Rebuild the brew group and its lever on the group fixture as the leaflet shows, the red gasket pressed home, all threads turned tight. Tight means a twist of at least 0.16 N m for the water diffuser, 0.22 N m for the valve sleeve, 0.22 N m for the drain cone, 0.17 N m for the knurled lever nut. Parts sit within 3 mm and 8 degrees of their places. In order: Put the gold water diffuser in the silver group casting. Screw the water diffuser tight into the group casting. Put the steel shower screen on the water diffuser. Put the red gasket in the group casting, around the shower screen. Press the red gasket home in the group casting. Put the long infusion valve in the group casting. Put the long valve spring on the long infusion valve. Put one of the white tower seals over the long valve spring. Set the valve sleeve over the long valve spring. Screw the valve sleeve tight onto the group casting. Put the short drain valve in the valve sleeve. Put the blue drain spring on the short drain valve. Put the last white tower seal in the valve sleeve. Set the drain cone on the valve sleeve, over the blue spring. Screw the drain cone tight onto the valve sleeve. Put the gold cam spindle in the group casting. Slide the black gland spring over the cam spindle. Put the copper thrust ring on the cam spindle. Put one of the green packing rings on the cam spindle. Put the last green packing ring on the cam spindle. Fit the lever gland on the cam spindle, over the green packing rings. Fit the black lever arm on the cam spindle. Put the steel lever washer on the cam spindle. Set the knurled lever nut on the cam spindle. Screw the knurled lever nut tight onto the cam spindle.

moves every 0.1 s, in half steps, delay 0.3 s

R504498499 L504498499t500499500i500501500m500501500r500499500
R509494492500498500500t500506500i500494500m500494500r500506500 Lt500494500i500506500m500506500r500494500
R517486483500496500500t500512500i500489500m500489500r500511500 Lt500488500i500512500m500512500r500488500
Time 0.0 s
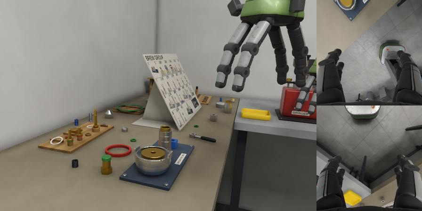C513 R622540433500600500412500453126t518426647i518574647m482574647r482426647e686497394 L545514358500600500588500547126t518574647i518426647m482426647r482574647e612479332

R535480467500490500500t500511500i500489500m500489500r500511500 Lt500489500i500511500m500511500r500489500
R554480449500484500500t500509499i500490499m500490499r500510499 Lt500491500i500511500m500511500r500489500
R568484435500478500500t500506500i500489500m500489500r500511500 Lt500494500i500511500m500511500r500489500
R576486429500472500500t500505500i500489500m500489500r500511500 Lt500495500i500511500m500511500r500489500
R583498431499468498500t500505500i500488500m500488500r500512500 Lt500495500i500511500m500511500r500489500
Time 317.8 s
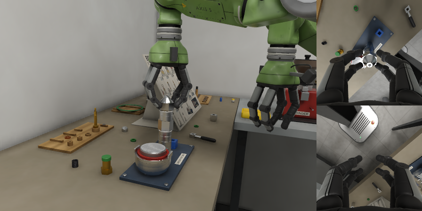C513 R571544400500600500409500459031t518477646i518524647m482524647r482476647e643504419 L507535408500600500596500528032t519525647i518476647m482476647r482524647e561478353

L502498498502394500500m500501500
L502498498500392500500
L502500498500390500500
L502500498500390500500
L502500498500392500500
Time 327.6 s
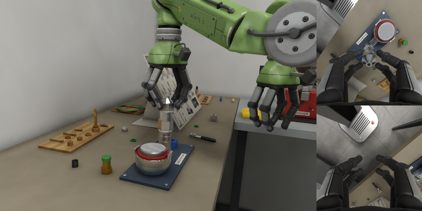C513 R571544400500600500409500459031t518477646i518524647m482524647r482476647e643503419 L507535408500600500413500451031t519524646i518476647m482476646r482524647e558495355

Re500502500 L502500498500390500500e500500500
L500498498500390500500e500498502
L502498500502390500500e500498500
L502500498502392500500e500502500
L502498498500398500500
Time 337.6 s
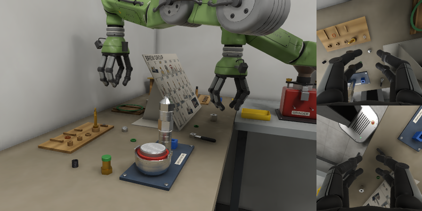C513 R556544446500600500401500484031t518477646i518524647m482524647r482476647e630504446 L465532467500600500555500583033t519525647i518475647m482475647r482525647e516477410

hold
L490494490t500499500i500502500m500501500r500498500
L472492484500498500500t500495500i500506500m500505500r500494500
L448500471500492500500
L431518456500486500500t500495500i500505500m500505500r500495500
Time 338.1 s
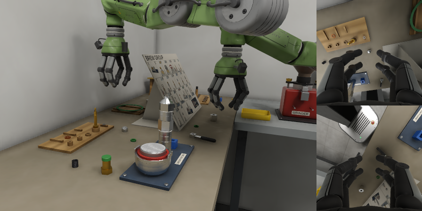C513 R556544446500600500401500484031t518477646i518524647m482524647r482476647e630504447 L465532467500600500555500583033t519525647i518475647m482475647r482525647e516477410

L429540448500484500500t500496499i500506498m500506499r500494498
L444554451500486502500t500487495i500519492m500518493r500481492
L468552466500492502500t500497499i500505499m500504499r500495499
L486540485t500503501i500495502m500496501r500505502
L497520497t500506503m500491504
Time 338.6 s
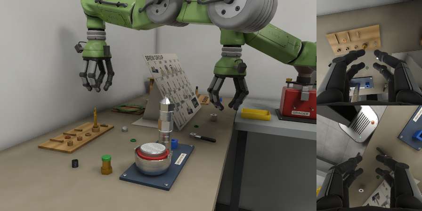C513 R556544447500600500401500484031t518477646i518524647m482524647r482476647e630504447 L450537458501600500547500588017t519517646i518484646m482483646r482516646e508477408

Lm500495502
hold
hold
L499508496500492500500
L499518494500484500500
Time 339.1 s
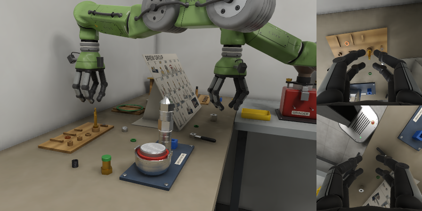C513 R556544447500600500401500484031t518477646i518524647m482524647r482476647e630504447 L447544455500600500545500589018t519517647i518483646m482483646r482517646e506481406

L499528496500476500500
L500534498500474500500
L500532498500482500500
L502528498
L502520498502498502500
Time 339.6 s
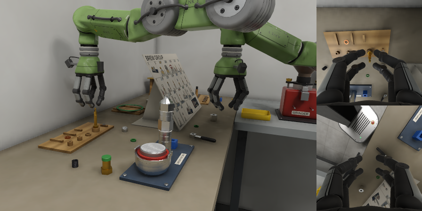C513 R556544447500600500401500484031t518477646i518524647m482524647r482476647e630504447 L446548455500600500534500594018t519517647i518483646m482483646r482517646e506483406

L502516500
L502508500
L502502500
hold
hold
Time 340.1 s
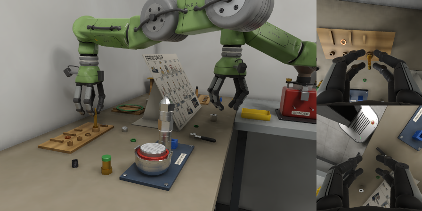C513 R556544447500600500401500484031t518477646i518524647m482524647r482476647e630504447 L446555455500600500528500596018t519517647i518483646m482483646r482517646e506486406

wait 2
Lm500509500r500491500
hold
Lr500492500
hold
Lm500504500r500495500
Lm500506499r500493499
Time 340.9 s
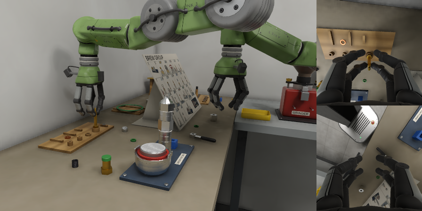C513 R556544447500600500401500484031t518477646i518524647m482524647r482476647e630504447 L446555455500600500528500596018t519517647i518483646m482489647r482511647e506486406

Lm500508498r500492498
Lm500510497r500491497
Lm500511495r500490495
Lm500512493r500489494
hold
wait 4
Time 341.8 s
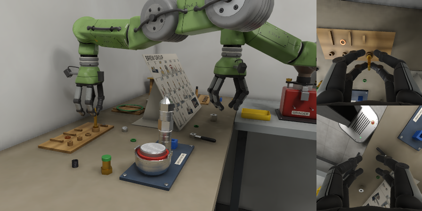C513 R556544447500600500401500484031t518477646i518524647m482524647r482476647e630504447 L446555455500600500528500596018t519517647i518483646m482491646r482509647e506486406

L502496500
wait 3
L502492500
L502486500
L502478500
L503472497
L503470497
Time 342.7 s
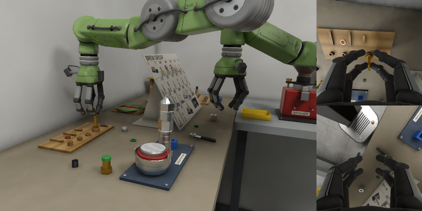C513 R556544447500600500401500484031t518477646i518524647m482524647r482476647e630504447 L446554455500600500528500596018t519517647i518483646m482491646r482509647e506486406

L502474498
L502484500
hold
hold
hold
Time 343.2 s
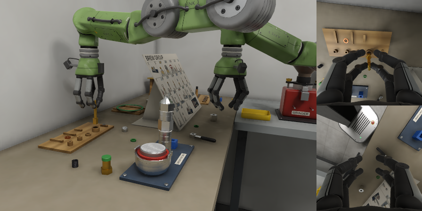C513 R556544447500600500401500484031t518477646i518524647m482524647r482476647e630504447 L446548455500600501528500596018t519517647i518483646m482491646r482509647e506484406

L502498498
L503498497500498500500
L513492493500488500500
L523486491500476500500
L530484489500466500500
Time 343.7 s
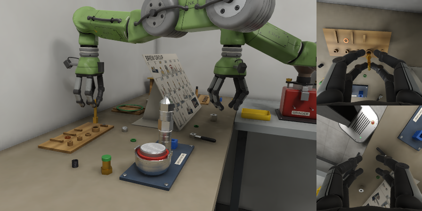C513 R556544447500600500401500484031t518477646i518524647m482524647r482476647e630504447 L446548455500600500528500596018t519517647i518483646m482491646r482509647e506484406

L532486489500462500500
L530488487500460500500
L528490488500460498500
L526492490500460498500
L526494490500460498500
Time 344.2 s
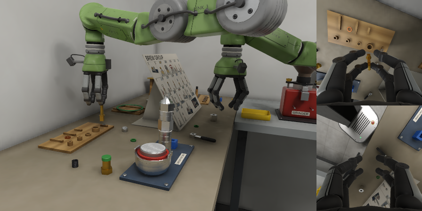C513 R556544447500600500401500484031t518477646i518524647m482524647r482476647e630504447 L451545453499600501507499600018t519517647i518483646m482491646r482509647e511487403

L524494490500460500500
L524494490500460500500
L524492490500460500500
L524494490500460500500
L523494491500460500500
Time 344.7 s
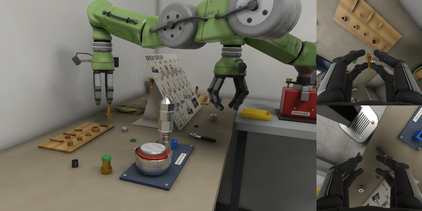C513 R556544447500600500401500484031t518477646i518524647m482524647r482476647e630504447 L458543450499600501467499595018t519517647i518483646m482491646r482509647e516490400

L521494491500462498500
L521494491500460498500
L521494491500460500500
L521496491500460500500
L521496491500462500500
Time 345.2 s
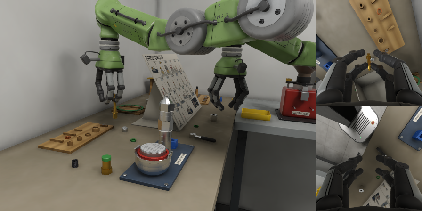C513 R556544447500600500401500484031t518477646i518524647m482524647r482476647e630504447 L464542448500600501437499577018t519517647i518483646m482491646r482509647e520493397

L521496491500460500500
L521494491500460500500
L521496491500460498500
L519496492500460500500
L519496492500460500500
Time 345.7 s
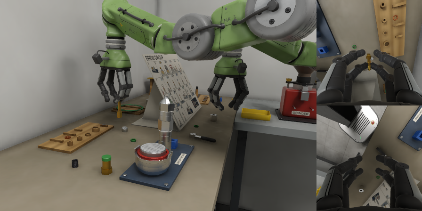C513 R556544447500600500401500484031t518477646i518524647m482524647r482476647e630504447 L468541447499600501415499553018t519517647i518483646m482491646r482509647e524496395

L519494492500460500500
L519494492500462500500
L519494492500462500500
L519496492500460500500
L519496492500460500500
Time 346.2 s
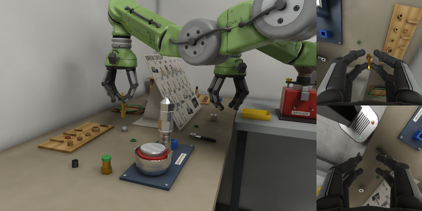C513 R556544447500600500401500484031t518477646i518524647m482524647r482476647e630504447 L473541445499600500402499519018t519517647i518483646m482491646r482509647e527499393

L519496492500460500500
Re500502500 L519496492500460500500e512494491
Re500504500 L519496492500460500500e512490491
L518496490500460498500
L518498490500462500500
